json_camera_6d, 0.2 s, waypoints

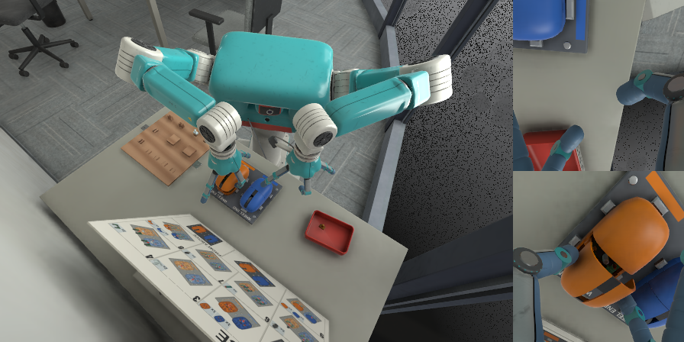R -79 18 690, -2 53 85, 79 53 -31, 51, tips 0 -32 123, 89 0 114, 0 33 123, -92 0 112. L 113 25 680, -1 53 85, -21 -83 52, 43, tips 0 28 111, 96 0 108, 0 -28 111, -96 0 109. Base. Camera 644, 2 -53 -84
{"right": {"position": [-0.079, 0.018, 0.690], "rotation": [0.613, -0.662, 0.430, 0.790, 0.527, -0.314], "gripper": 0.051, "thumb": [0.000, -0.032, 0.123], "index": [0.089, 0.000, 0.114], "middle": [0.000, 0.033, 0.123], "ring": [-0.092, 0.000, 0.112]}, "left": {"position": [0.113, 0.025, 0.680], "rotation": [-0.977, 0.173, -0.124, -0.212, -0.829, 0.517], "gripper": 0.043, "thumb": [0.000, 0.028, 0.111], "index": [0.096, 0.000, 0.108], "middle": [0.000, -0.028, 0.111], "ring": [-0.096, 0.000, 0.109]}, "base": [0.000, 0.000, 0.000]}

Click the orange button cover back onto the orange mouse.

{"right": {"position": [-0.079, 0.026, 0.702], "rotation": [0.614, -0.662, 0.430, 0.789, 0.527, -0.315], "gripper": 0.036, "thumb": [0.000, -0.029, 0.122], "index": [0.089, 0.000, 0.115], "middle": [0.000, 0.028, 0.122], "ring": [-0.092, 0.000, 0.112]}, "left": {"position": [0.113, 0.026, 0.681], "rotation": [-0.977, 0.174, -0.125, -0.214, -0.830, 0.516], "gripper": 0.043, "thumb": [0.000, 0.028, 0.111], "index": [0.096, 0.000, 0.109], "middle": [0.000, -0.027, 0.111], "ring": [-0.096, 0.000, 0.109]}, "base": [0.000, 0.000, 0.000]}
